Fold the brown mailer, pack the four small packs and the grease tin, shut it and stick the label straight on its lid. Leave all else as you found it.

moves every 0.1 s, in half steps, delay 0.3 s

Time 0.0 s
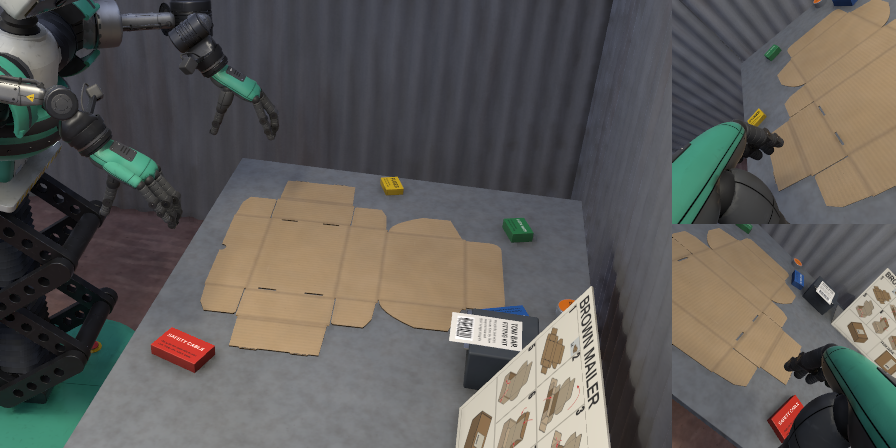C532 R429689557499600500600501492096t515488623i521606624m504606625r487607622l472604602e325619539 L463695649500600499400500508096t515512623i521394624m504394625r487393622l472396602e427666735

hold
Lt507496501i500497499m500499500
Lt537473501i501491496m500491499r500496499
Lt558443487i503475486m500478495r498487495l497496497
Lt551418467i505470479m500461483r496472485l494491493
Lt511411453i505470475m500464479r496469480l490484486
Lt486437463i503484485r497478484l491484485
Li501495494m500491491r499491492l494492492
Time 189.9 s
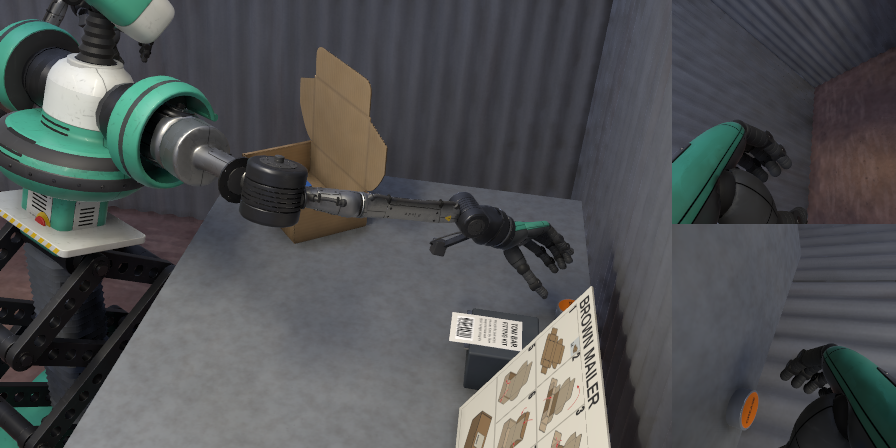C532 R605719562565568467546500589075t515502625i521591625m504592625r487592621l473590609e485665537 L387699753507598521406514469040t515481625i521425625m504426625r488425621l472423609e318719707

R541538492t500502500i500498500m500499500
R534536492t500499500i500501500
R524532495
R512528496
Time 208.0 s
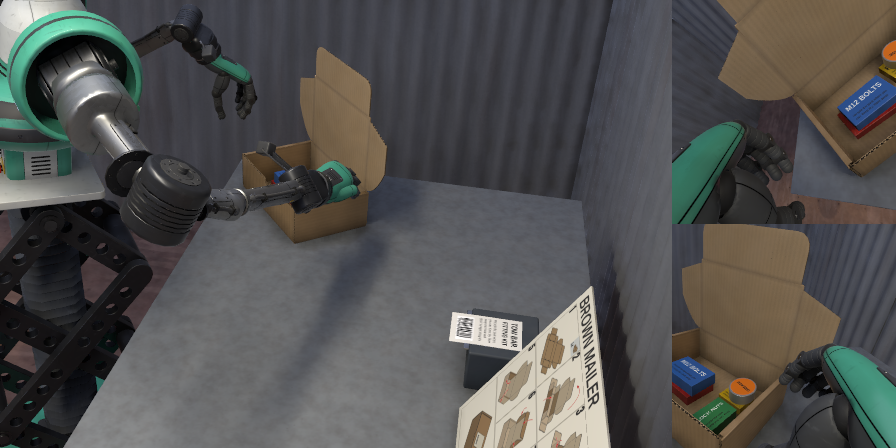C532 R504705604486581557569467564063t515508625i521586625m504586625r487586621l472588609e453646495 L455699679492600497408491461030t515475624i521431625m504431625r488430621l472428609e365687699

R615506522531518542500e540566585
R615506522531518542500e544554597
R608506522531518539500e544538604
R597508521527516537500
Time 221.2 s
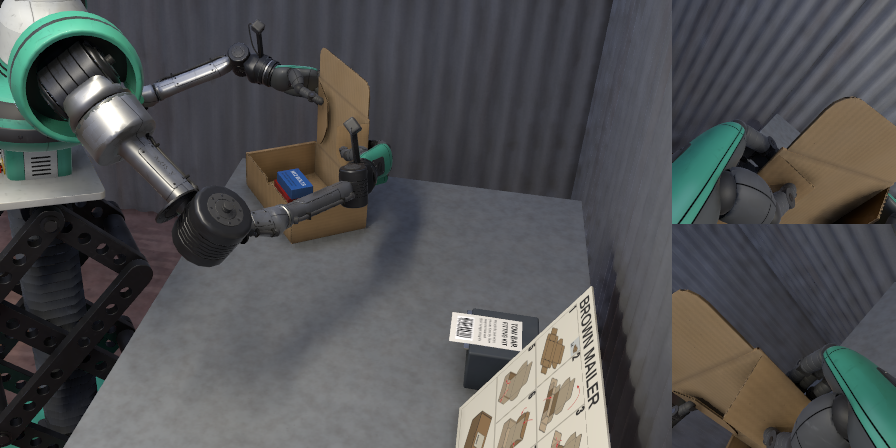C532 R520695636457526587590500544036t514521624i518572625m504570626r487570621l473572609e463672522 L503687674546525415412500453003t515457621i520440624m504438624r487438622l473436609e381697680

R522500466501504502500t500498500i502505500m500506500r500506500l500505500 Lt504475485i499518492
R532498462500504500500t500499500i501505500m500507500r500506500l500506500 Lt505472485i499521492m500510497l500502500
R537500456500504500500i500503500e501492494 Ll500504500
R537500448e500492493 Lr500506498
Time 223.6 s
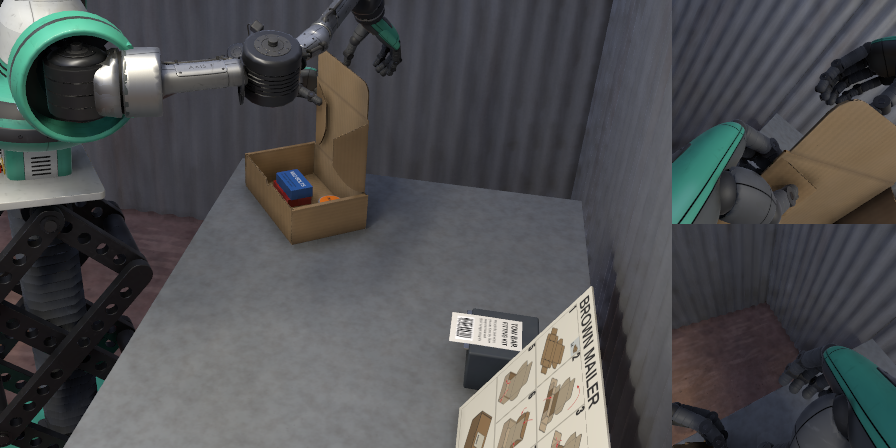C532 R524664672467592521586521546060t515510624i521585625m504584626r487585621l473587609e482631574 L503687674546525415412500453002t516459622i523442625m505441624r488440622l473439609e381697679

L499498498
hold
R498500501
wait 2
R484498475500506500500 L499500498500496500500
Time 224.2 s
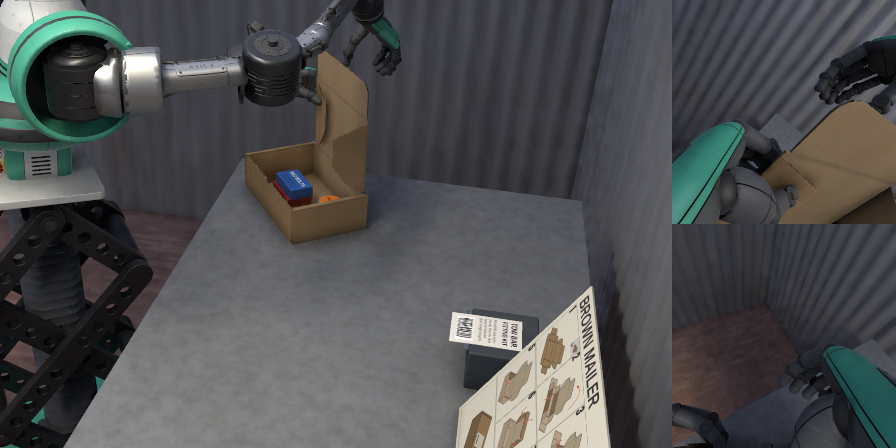C532 R524664672467592521586521547060t515510624i521585625m504584626r487585621l473587609e482631575 L503687674546525415412500453002t516459622i523442625m504441624r488440622l474439609e381697679

R467498455500510500500 L498504497500492500500
R456500453500508500500 L498506497501490502500
R447506465e508502447 L498508497501490502500
R447518475t499497500 L500508497501490502500l501503499
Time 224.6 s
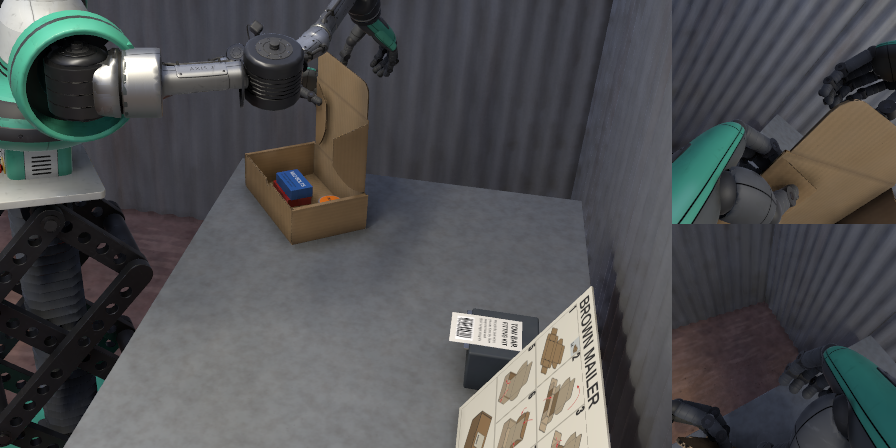C532 R521664669467592522587521544060t515510624i521585625m504584626r487585621l473587609e483631572 L503687674547525416413500451002t516459622i523442625m504441624r488440622l474440609e380697679

R452532478t498493500 L503508500498490501500
R460548482t498490501 L506508501500496503500
R469560485t498489501 L507508502500504503500
R481566491t497488500 L508508504500508503500i497520490m500508496l501503499
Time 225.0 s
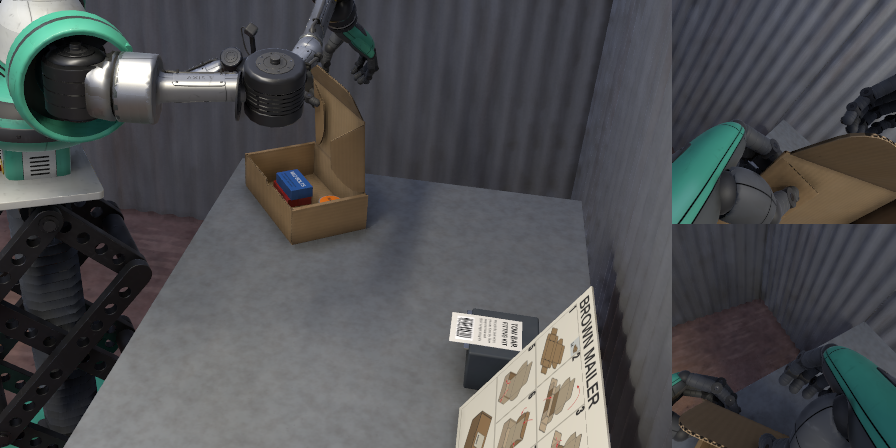C532 R510666661469592523589520542053t516517624i521585625m504584626r487585621l473587609e485632559 L502687674553525419416501446002t516460623i523444624m504442624r488440622l474438610e378699677

R490564497t497489500 L510508503500508503500t504473487i497516492m500506497r500505498l501502499
R497542500 L510504503501512504500t501491497i499506498m500502499r500501500l500501500
R502518499t498497500 L510500503501518504500t500501500i501500500m500499500r500499500l500499500
Rt498500500 L505498504t500502500i502499500r500498500l500497501
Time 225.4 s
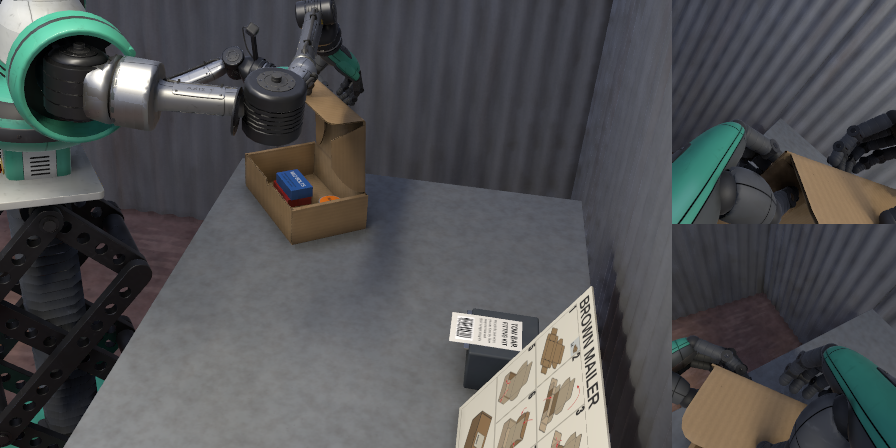C532 R504678659467592522588521542062t516508625i521585625m504584626r487585621l473587609e485637554 L502687674550525417414501449002t516460622i522444625m504442624r488440622l474439609e378698678

Rt498501500 L500498503t500499500i501500500r500499500l500498500
Rt498503500 L495498504t500499499m500499500r500498500l500498500
Rt498505500 L492498506500498500500t500501499i501497500m500496500r500496500l500496500
Rt498506500 L490500507t500510500i500490500m500490501r500491500l499491500
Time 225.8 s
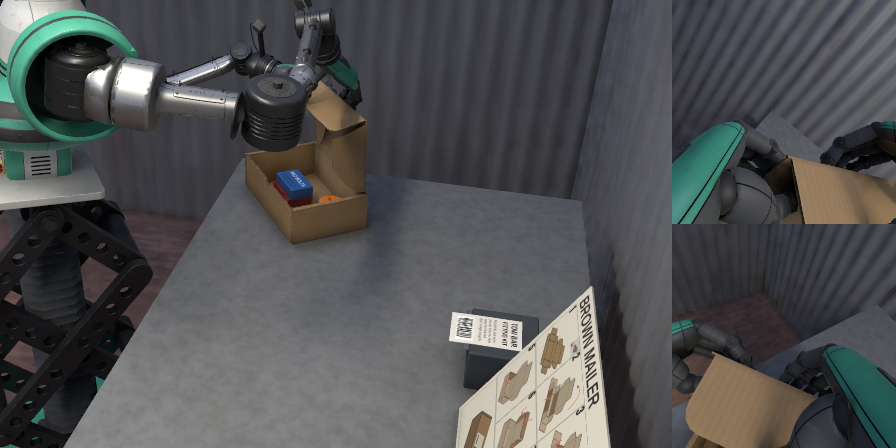C532 R504681659467592522588521542067t515503624i521585625m504584626r487585621l473587609e485640553 L503687674542526413410500457007t516463623i522442625m504441624r488439622l475437609e382696681

Rt498507499 L488500507500496500500t500506501i499494500m500495501r500498500l499498500
R499508498500500500500t498507499 L485500511t500511501i498491500m500493501r500495500l499495500
R495514496498500501500t500508500i500495500m500497499r500496500l500496500 L484500512500498500500t500509501i498496500m500497500r500498500l499498500
R491518494498500504500t501517500i500491500m500494499r501498500l500493500 L483500515500496500500t500514500i499492500m500492500r500493500l499492500
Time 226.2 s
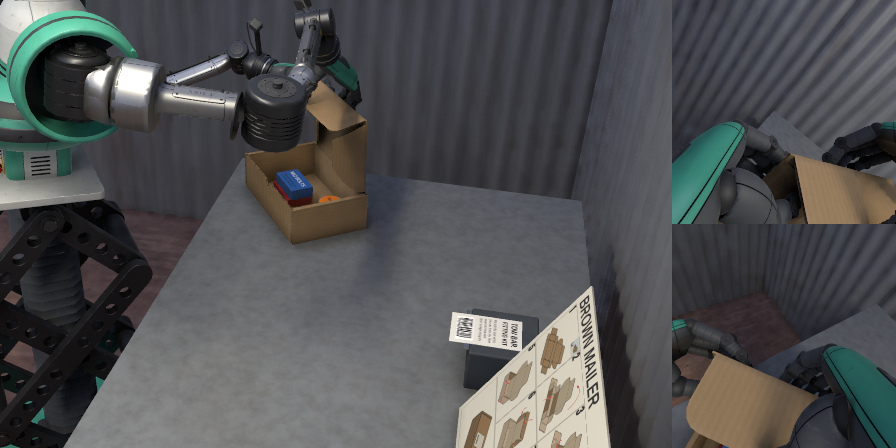C532 R504681659467592522588521542065t515505624i521585625m504584626r487585621l473587609e485640553 L501687675543526413410500456019t515469623i523436625m504434625r487433622l474431609e381696681

R491518494498500504500t501517500i500491500 L484500519500496500500t500508500i500498500m500497500r500497500l499497500
Rt501512500i500496500m500497500r500498500 L484500526500496500500t500510499i500494500m500493500r500493500l500493500
Rt500508500i500498500r500499500 L486502532500496500500t500501500i500497500m500497500r500496500l500496500
Rt500505500i499500500m499499500l500499500 L487500544500496500500t500503500i500491500m500492500r500491500l500491500
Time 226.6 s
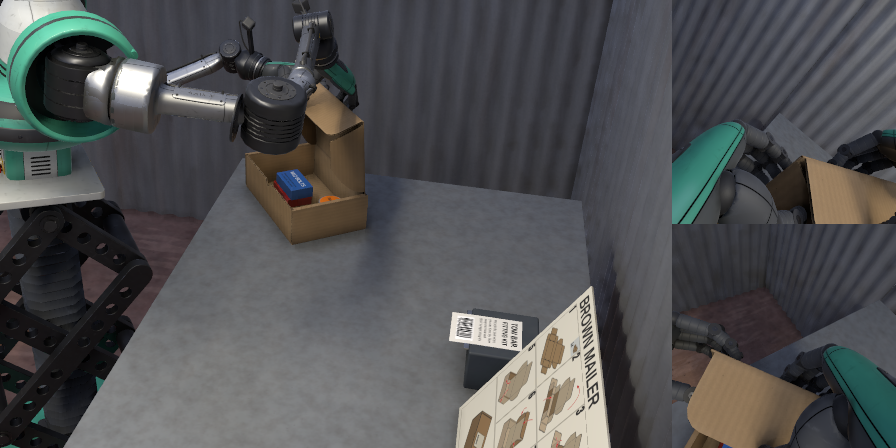C532 R502683658466591522588523542061t515507624i521582625m504583625r487584621l473583609e484641552 L498687678545526415412500453036t515480624i521430625m504429625r487430622l473428609e377697681

Rt500504500i499501500 L490500554r500493500
Rt500501500 L487498559500498500500
Rt499501500i500501500 L481500556
Rt499500500m500501500 L488500534
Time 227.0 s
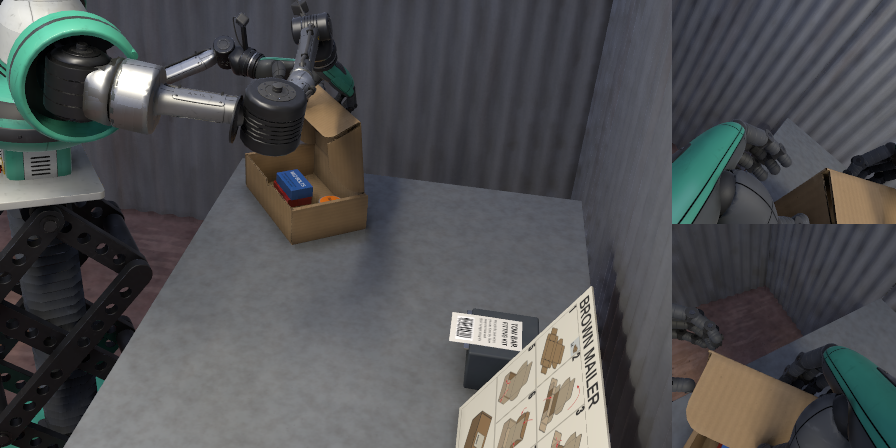C532 R502684657466591522588523542059t515508624i521581625m504582625r488584621l473580609e484641552 L495687687548526416413500450050t515487624i521422625m504421625r487421622l472419610e374697683

L495500511
Ri500501500
Rt500503500i501500500m500499500
Rt500506500i500499500r500499500
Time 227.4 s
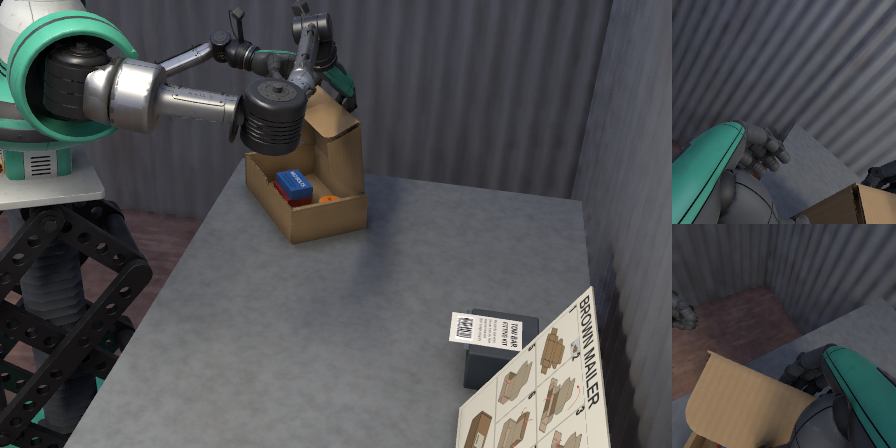C532 R502684657465591521588524542061t515506624i521582625m504583625r488584621l473580609e484641552 L492687696549526417414500450054t515488624i521418625m504418625r487418622l472416610e374695687

Rt500507500i500498500m500498500
Rt500508500i500496500m500497500l500498500
Rt500506500i500498500 L503500500
Rt500504500i500499500m500498500
Rt499503500 L500500500
Ri500501500m500499500
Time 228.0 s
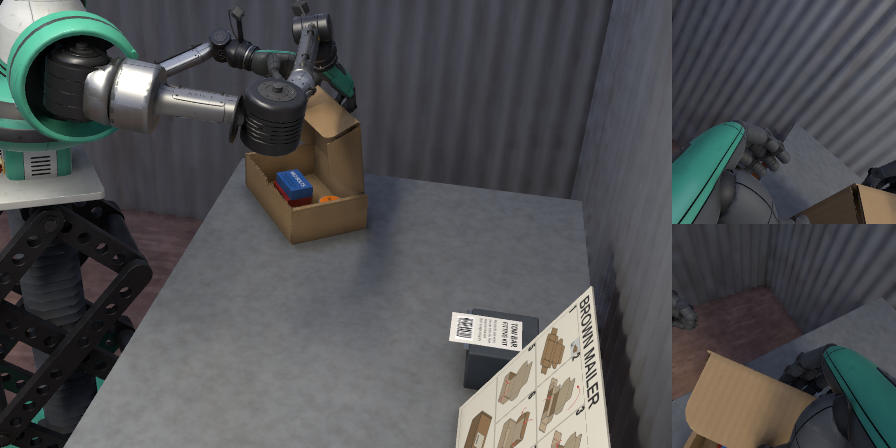C532 R501684657465591521588524542060t516507624i521581625m504582625r488583621l473580609e484641552 L492687696549526417414500450054t515488624i521418625m504418625r487418622l472416610e374695687

Rt499502500
R489514495
R469534485502500496500
R455548476505500486500e495516459
R451550474511502475500t500503500
R451552474516502464500m500499500
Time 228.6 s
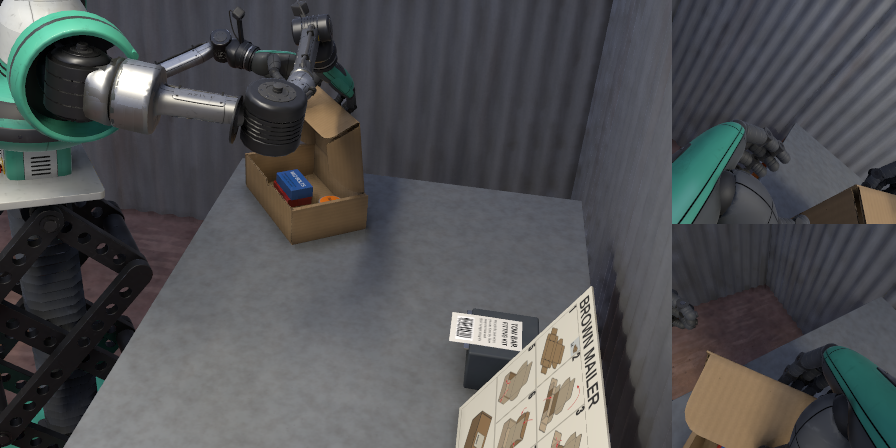C532 R501685657465591521588524542061t515506624i521581625m504582625r488583621l473579609e484642552 L492687696549526417414500450054t515488624i521418625m504418625r487418622l472416610e374695687

R454556474520500456500t500509500i500499500m500498500l499500500
R459558478521500455500t500512500i500497500m500497500
R467556482521500457500t500513500r499499500
R475552486517500463500t499510500
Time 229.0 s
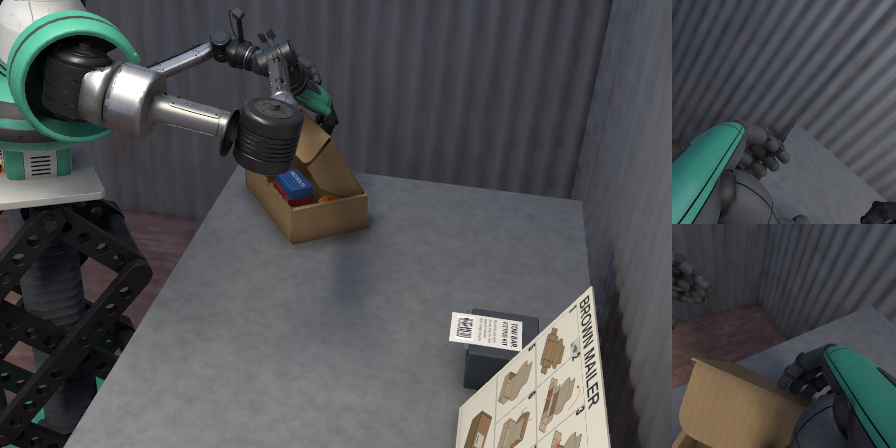C532 R491694652482594529590504543065t516502624i521581625m504583625r488584621l473579609e483646542 L492687696549526417414500450054t515488624i521418625m504418625r487418622l472416610e374695687

R481546491515502469500t499507500i499500500l500499500e481542491
R485540493506502488500t499505500i500501500
R491534494495500516500t500504500m499497500r500499500
R491526494484500536500t500503500
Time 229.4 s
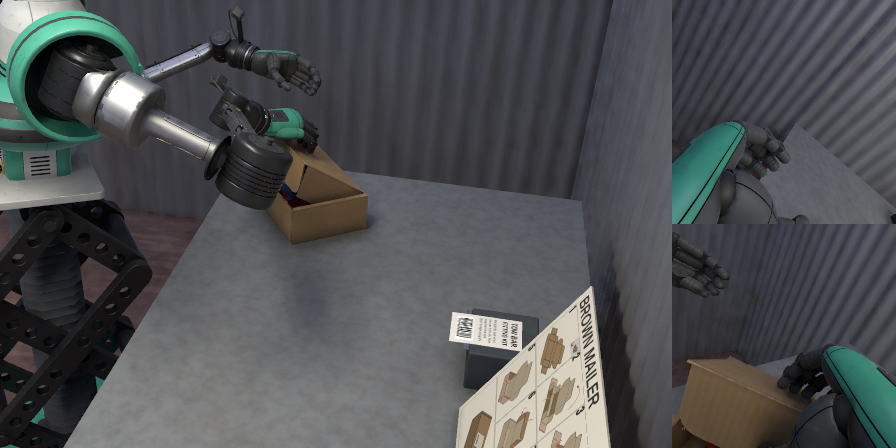C532 R485704649513589544585468541061t516506624i521579625m504583625r488584621l472579609e478657536 L492687696549526417414500450054t515488624i521418625m504418625r487418622l472416610e374695687

R486514488479500545500i500501500m500498500r500500501
R481508487479500545500t500503501e514470505
R483514490483500537500t500501500i500504500m500502500r500499500l500508500e511478509
R490516497489500525500t500501500
